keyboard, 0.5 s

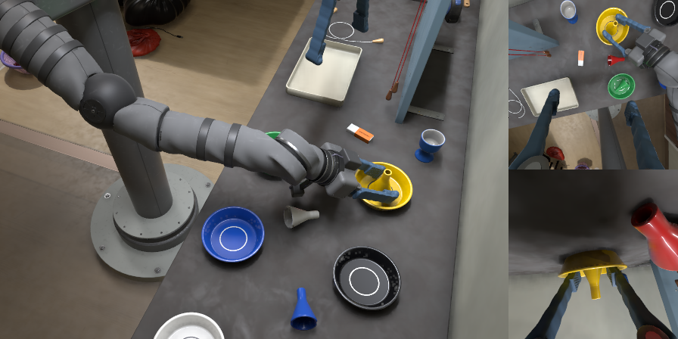R 263 697 502, 81 56 18, -22 1 98, 50. L 156 467 667, 0 100 0, -71 0 -71, 124. Camera 727, 0 79 61, 100 0 0

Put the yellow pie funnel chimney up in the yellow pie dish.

R> a51 r65 s11
